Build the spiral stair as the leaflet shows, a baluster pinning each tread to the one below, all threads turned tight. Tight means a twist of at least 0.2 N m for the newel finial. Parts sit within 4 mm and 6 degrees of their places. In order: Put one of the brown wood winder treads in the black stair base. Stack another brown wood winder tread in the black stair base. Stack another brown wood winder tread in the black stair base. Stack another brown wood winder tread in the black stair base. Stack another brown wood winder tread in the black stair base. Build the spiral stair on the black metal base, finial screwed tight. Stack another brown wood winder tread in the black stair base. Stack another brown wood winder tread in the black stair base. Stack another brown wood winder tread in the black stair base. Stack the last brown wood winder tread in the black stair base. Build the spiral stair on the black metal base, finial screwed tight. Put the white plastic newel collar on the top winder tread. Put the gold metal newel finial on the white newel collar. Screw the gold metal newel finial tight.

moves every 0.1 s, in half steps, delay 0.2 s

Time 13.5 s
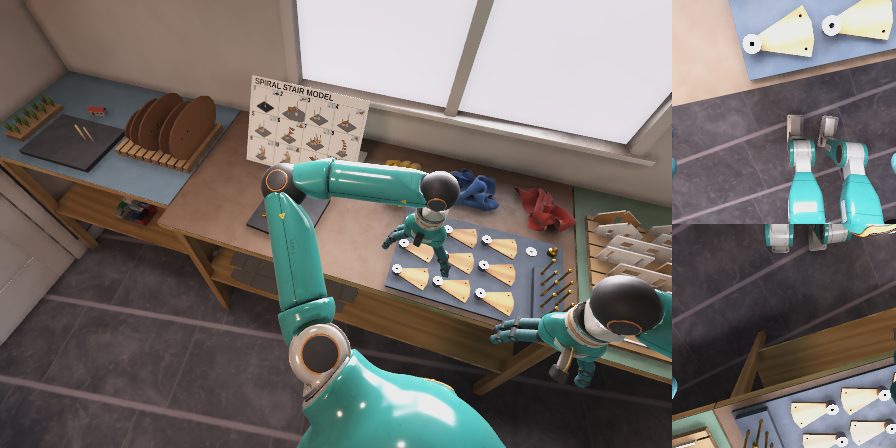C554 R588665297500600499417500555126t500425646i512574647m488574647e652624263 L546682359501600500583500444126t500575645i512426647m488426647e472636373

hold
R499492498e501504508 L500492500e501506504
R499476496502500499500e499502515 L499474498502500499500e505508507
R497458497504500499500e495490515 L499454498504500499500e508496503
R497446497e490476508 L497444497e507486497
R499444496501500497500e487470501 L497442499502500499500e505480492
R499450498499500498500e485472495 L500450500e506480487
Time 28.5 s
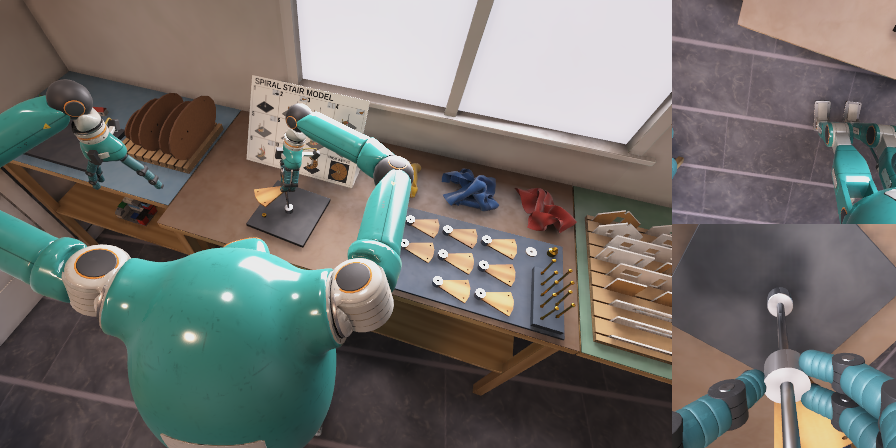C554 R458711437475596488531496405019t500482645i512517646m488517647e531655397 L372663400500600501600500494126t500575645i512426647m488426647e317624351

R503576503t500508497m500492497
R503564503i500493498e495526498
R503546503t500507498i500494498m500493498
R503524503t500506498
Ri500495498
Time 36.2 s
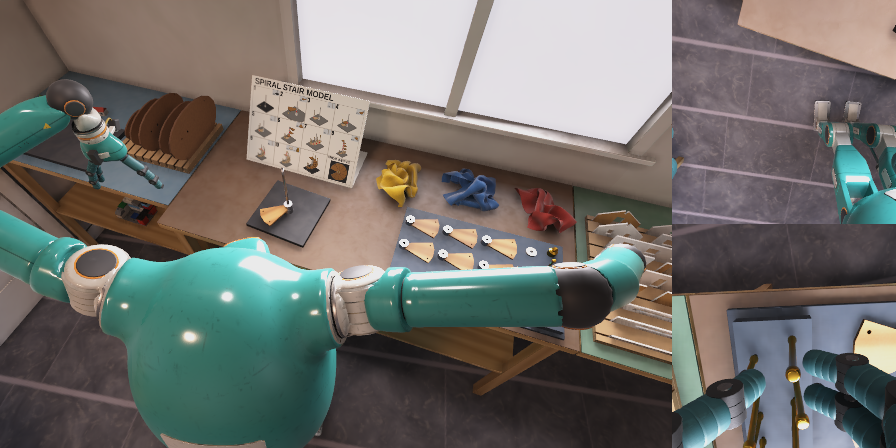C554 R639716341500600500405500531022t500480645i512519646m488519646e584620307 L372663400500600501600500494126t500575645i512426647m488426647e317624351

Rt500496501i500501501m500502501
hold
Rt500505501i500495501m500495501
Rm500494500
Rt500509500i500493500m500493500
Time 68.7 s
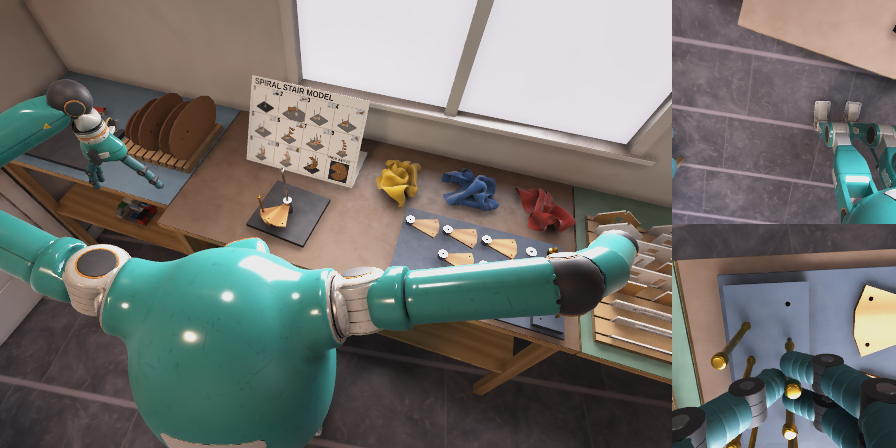C554 R641715350501600500405501531000t500493645i512506646m488506645e585623313 L372663400500600501600500494126t500575645i512426647m488426647e317624351

R497404499
R493402498
R486412503
R465442514
R436474523
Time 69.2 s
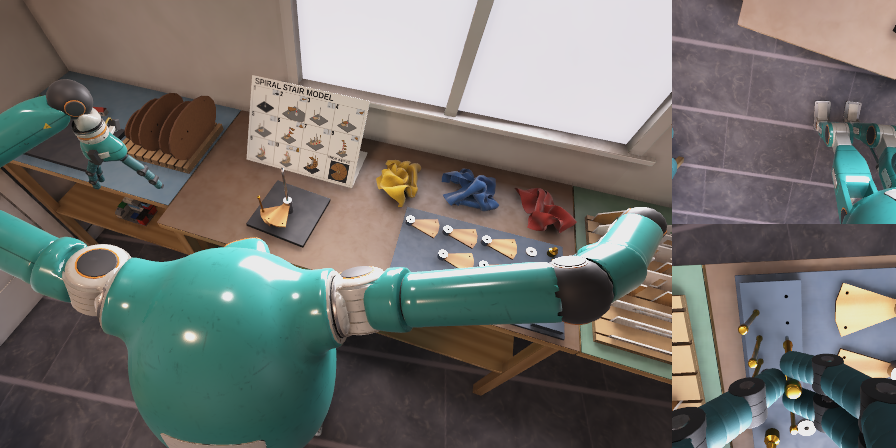C554 R641697350501600500405501531000t500493645i512506646m488506645e582616307 L372663400500600501600500494126t500575645i512426647m488426647e317624351

R408494534e478476466
R387500542
R379502543
R377502543
R376502546
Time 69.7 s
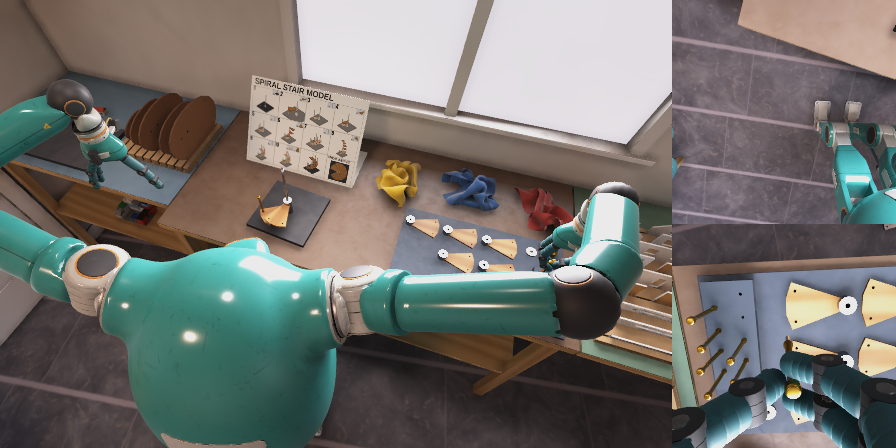C554 R624686356501600500405501531000t500493645i512506646m488506645e576609299 L372663400500600501600500494126t500575645i512426647m488426647e317624351

R378502545
R376504544
R376504544
R376502544
R378502545
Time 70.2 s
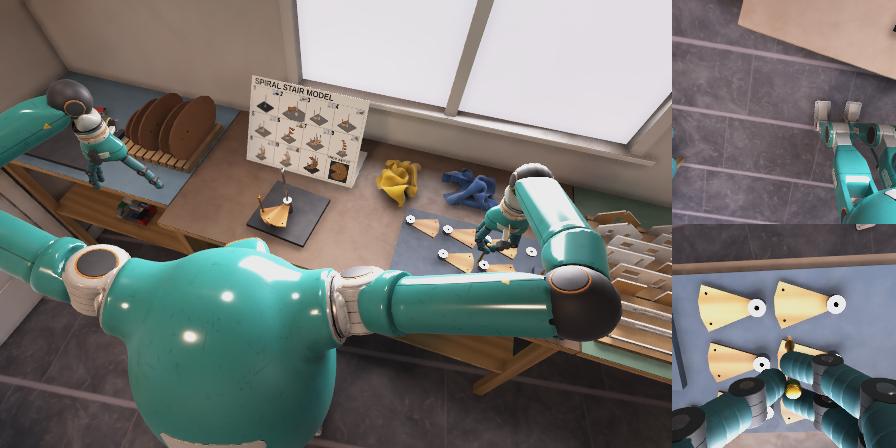C554 R591687368501600500405501531000t500493645i512506646m488506645e574606298 L372663400500600501600500494126t500575645i512426647m488426647e317624351

R378504545
R376504544
R376502544
R376502546
R378504545e516614651 Le501500502
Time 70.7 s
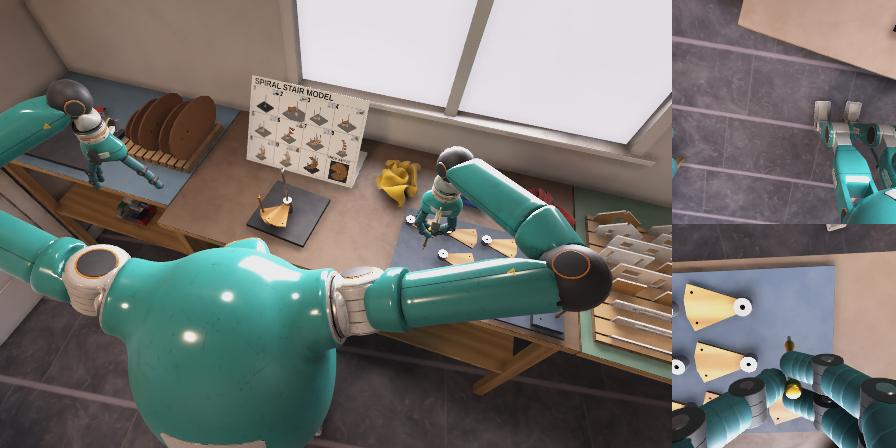C554 R554687381501600500405501531000t500493645i512506646m488506645e582615313 L372663400500600501600500494126t500575645i512426647m488426647e317624351

R376504544
R374502545
R374502545
R372502546501500502500e419522634
R376502544e413496613
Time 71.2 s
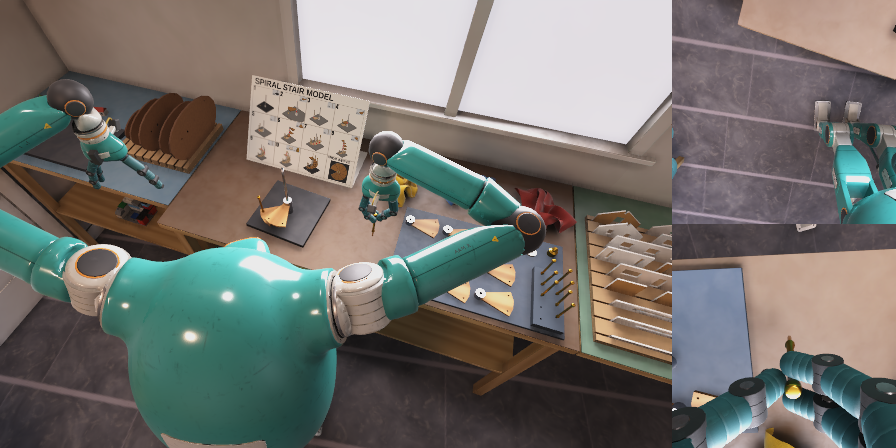C554 R521688393501600500405501531000t500493645i512506646m488506645e582642353 L372663400500600501600500494126t500575645i512426647m488426647e317624351

R375502542e406480599
R375504542e397486589
R376502544e393496578
R377502543
R377502543501500502500
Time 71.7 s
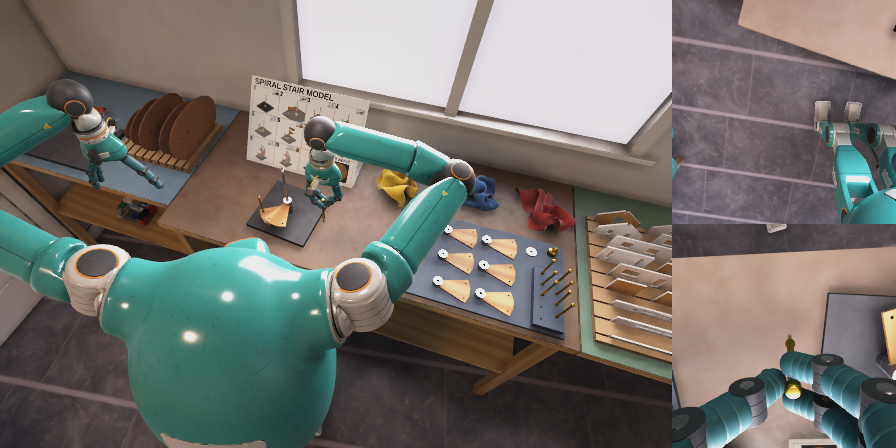C554 R486688405501600500405501531000t500493645i512506646m488506645e557643385 L372663400500600501600500494126t500575645i512426647m488426647e317624351

R377502543
R389504539
R405512533
R438530522
R471548513
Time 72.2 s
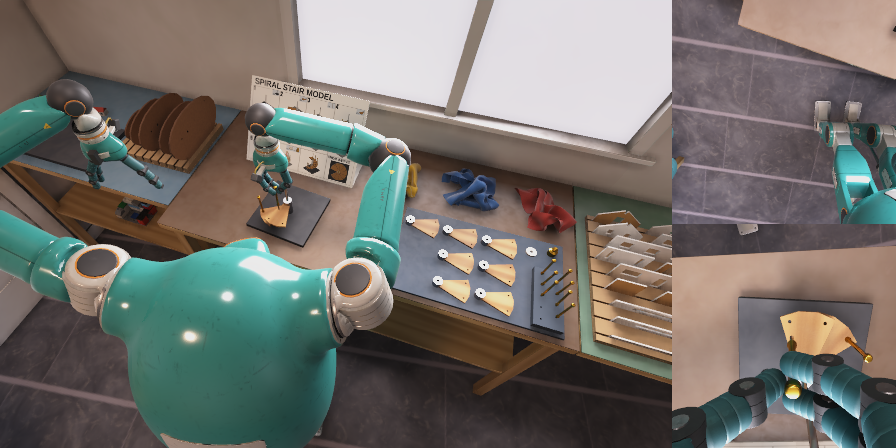C554 R454689416502600500405501531000t500493645i512506646m488506645e525643399 L372663400500600501600500494126t500575645i512426647m488426647e317624351

R491552505
R499544503
R500532500
R500522500
R502516499
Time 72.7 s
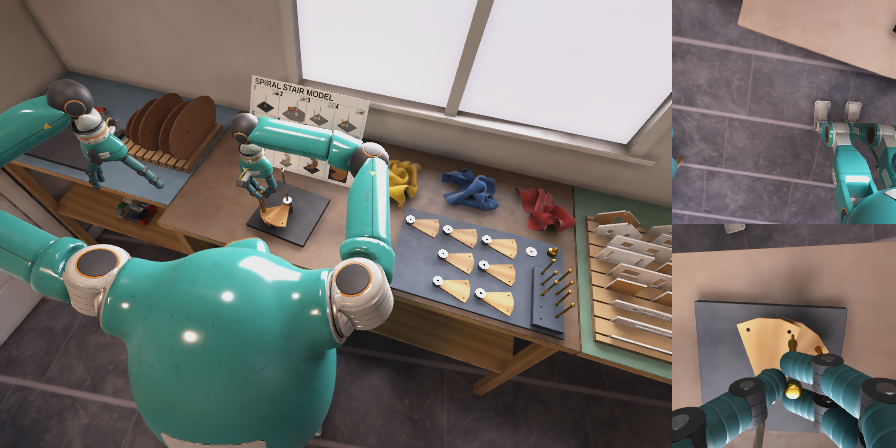C554 R445700419501600500405501531000t500493645i512506646m488506645e517649401 L372663400500600501600500494126t500575645i512426647m488426647e317624351

R500510500
R501506502
hold
hold
hold
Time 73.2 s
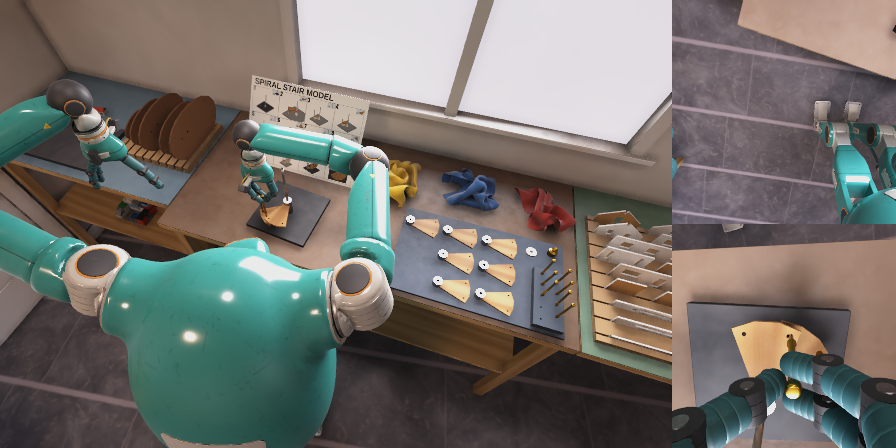C554 R445704419501600501405500530000t500493645i512506646m488506645e517651400 L372663400500600501600500494126t500575645i512426647m488426647e317624351

hold
hold
hold
R500504500
R503506501
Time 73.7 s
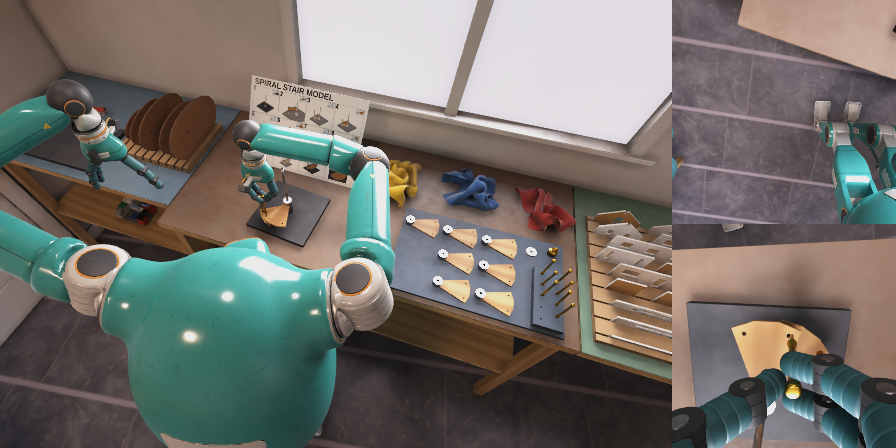C554 R445704419501600501405500530000t500493645i512506646m488506645e517651400 L372663400500600501600500494126t500575645i512426647m488426647e317624351

R504506500
R505506502
R503506503
R503506501
R501504502
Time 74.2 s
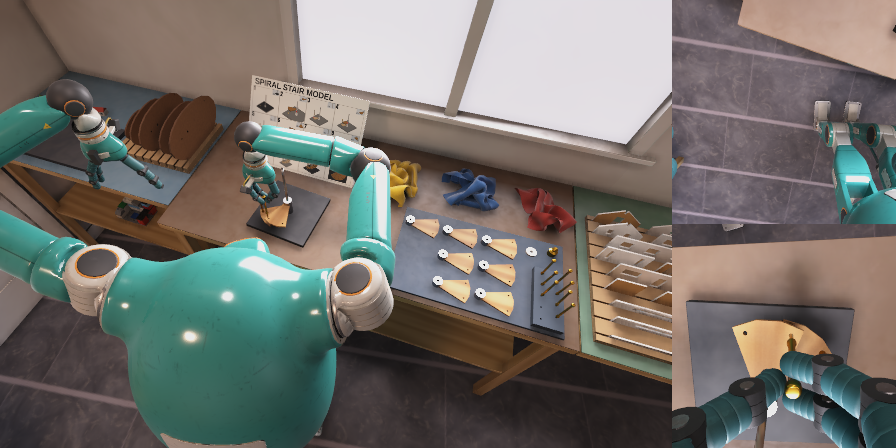C554 R446705420500600501405500530000t500493645i512506646m488506645e518652400 L372663400500600501600500494126t500575645i512426647m488426647e317624351

hold
R500500500
hold
hold
hold
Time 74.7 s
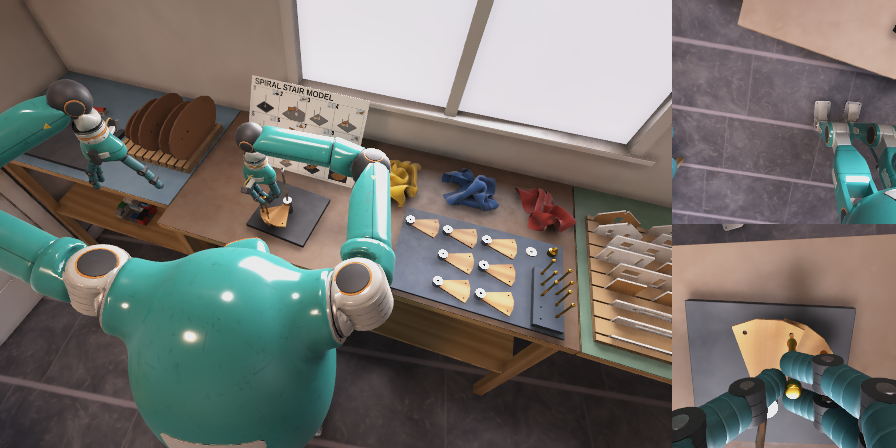C554 R446706420500600501405500530000t500493645i512506646m488506645e518652400 L372663400500600501600500494126t500575645i512426647m488426647e317624351

hold
hold
R500502500
R501504502
R501504502
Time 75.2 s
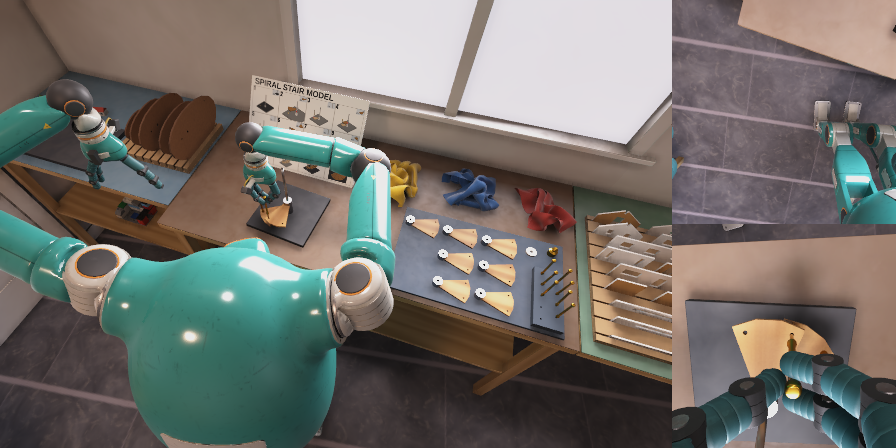C554 R446706420501600501405500530000t500493645i512506646m488506645e518652400 L372663400500600501600500494126t500575645i512426647m488426647e317624351

R501506502
R501512502
R501514502
R501510502
hold
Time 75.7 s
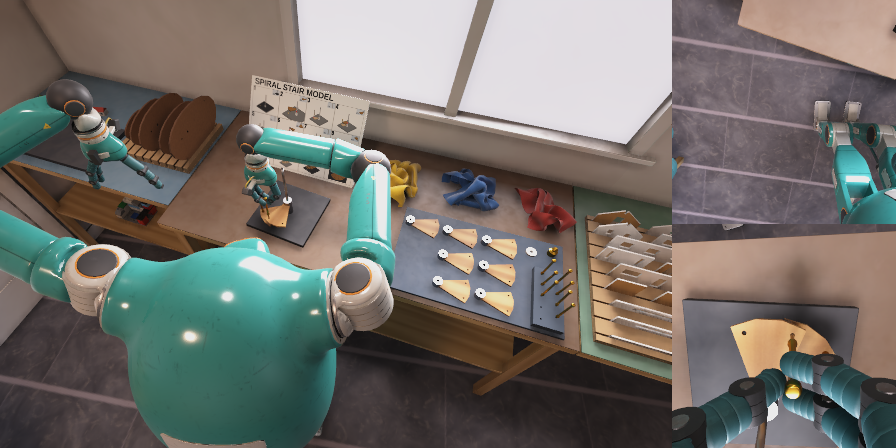C554 R446708420501600501405500530000t500493645i512506646m488506645e518653400 L372663400500600501600500494126t500575645i512426647m488426647e317624351

hold
hold
R496506501
R493512503
R493512503
R496508501
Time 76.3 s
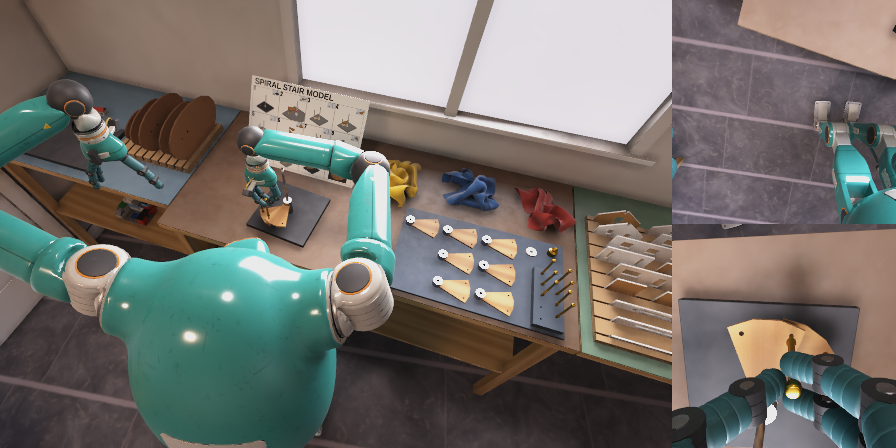C554 R446710421500600501405500530000t500493645i512506646m488506645e518654400 L372663400500600501600500494126t500575645i512426647m488426647e317624351

R498508501e500498500
R500510500e502498499
R503512497
R504512494
R506508493
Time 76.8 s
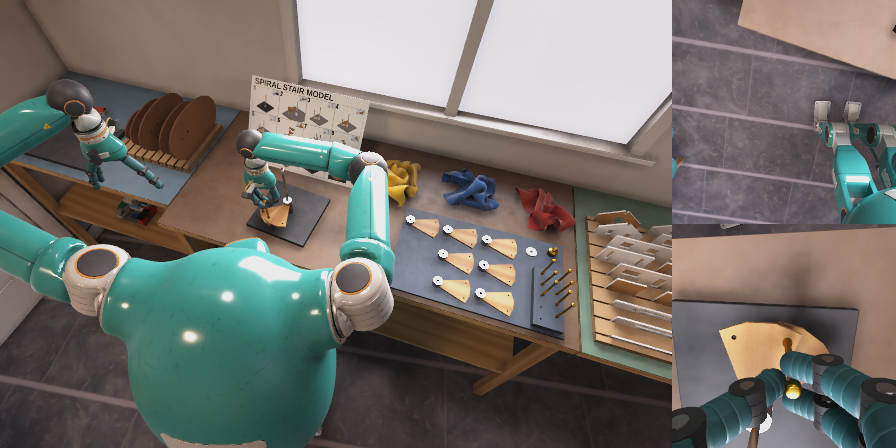C554 R445713421501600501405500530000t500493645i512506646m488506645e517655400 L372663400500600501600500494126t500575645i512426647m488426647e317624351

R509502495
R509500495
R507500495
hold
hold
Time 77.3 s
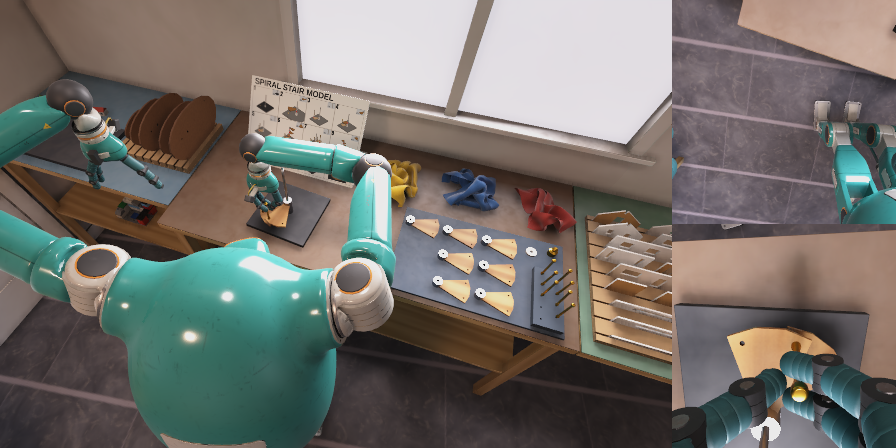C554 R447714419500600501405500530000t500493645i512506646m488506645e519656400 L372663400500600501600500494126t500575645i512426647m488426647e317624351

hold
R494500502t500490500i500510501m500510501
R491502505t500488500i500512501m500512501
R493502505
hold
hold
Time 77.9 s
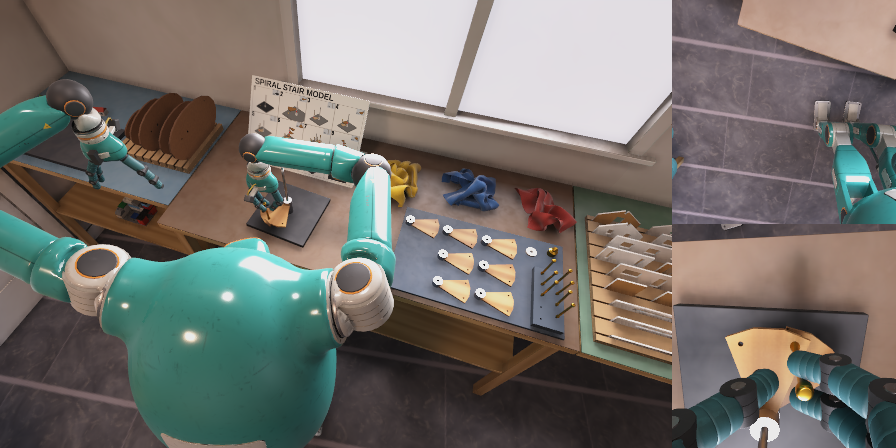C554 R446714419500600501405500530006t500488645i512510646m488511646e518656400 L372663400500600501600500494126t500575645i512426647m488426647e317624351

hold
R500480500t500496500i500505500m500504500
R501458502t500491500i500509500m500509500
R500426500
R501406497498502501500
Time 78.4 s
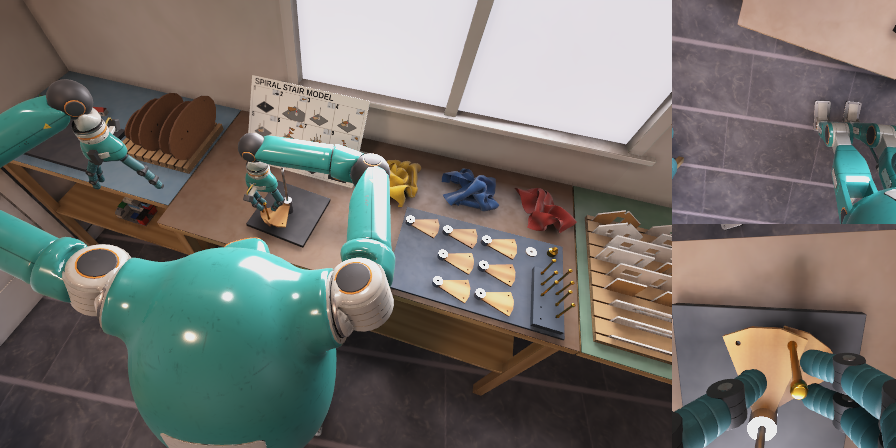C554 R446713420501600501405500530022t500480645i512519647m488519646e518655400 L372663400500600501600500494126t500575645i512426647m488426647e317624351

R508406499500506500500
R523422498500512500500
R554452496502528499500
R587482496504546499500e579484482
R616502494505562496500e601492473
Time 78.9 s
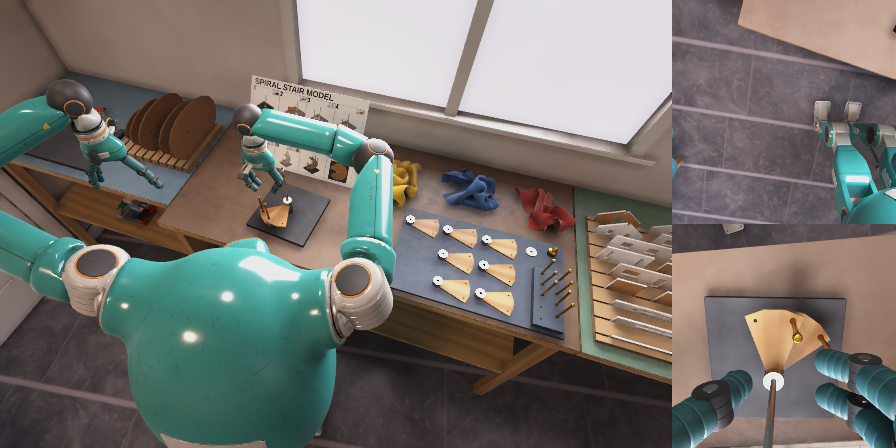C554 R448691420500600501406500535038t500472645i512527647m488527646e520644400 L372663400500600501600500494126t500575645i512426647m488426647e317624351

R628510493504570494500e608498462
R633524493504572494500e606508457
R631530494504574494500e600508448
R628540493502574493500e590510445
R631536494502574493500
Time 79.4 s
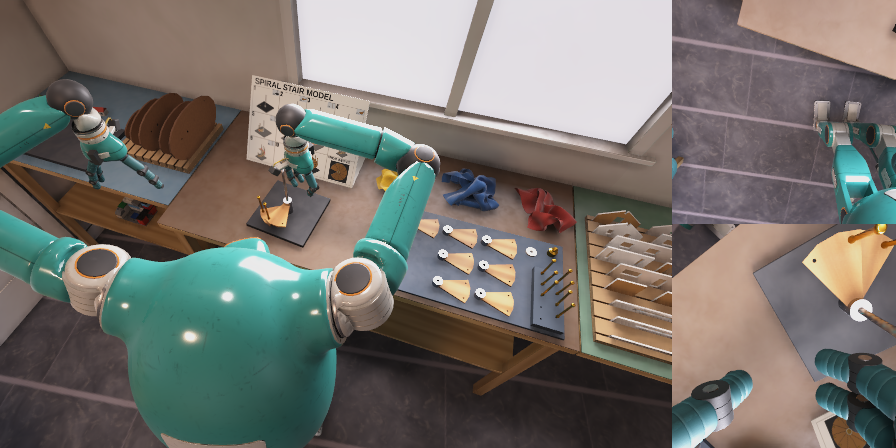C554 R479691418505600504440499580038t500472645i512527647m488527647e546642392 L372663400500600501600500494126t500575645i512426647m488426647e317624351

R628538493501572491500
R629538495499574492500
R629538495499572492500
R629536495499572492500
R614532494497564493500
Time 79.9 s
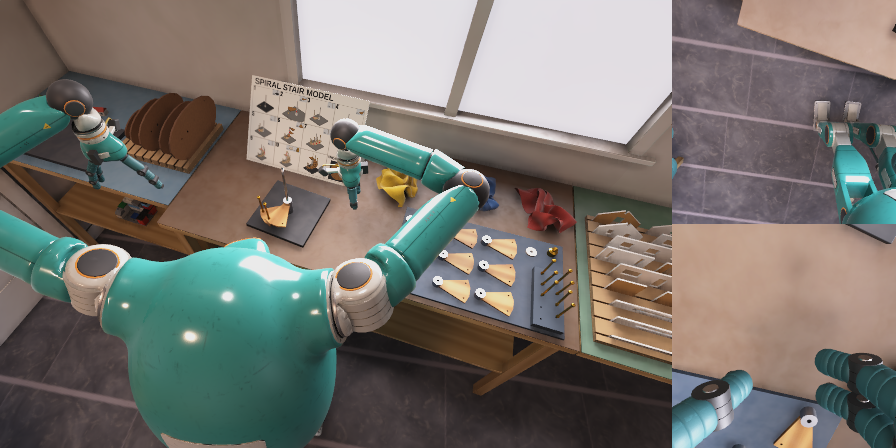C554 R514701417513599499505500600038t500472645i512527647m488527647e568645375 L372663400500600501600500494126t500575645i512426647m488426647e317624351

R595528495498554494500
R555516498499530496500
R519504499499510498500
R500500500
hold
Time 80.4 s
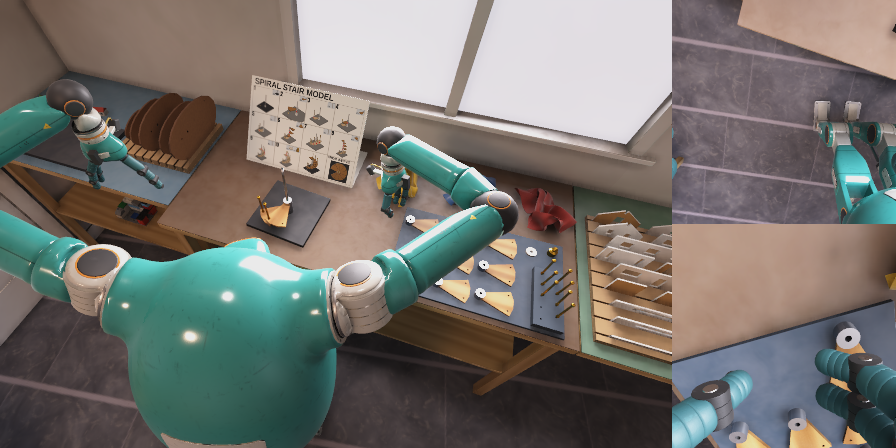C554 R540709415516598490554501584038t500472645i512527647m488527647e578645363 L372663400500600501600500494126t500575645i512426647m488426647e317624351

B501499500
B506494500
B514487500
B523480499
B527476499
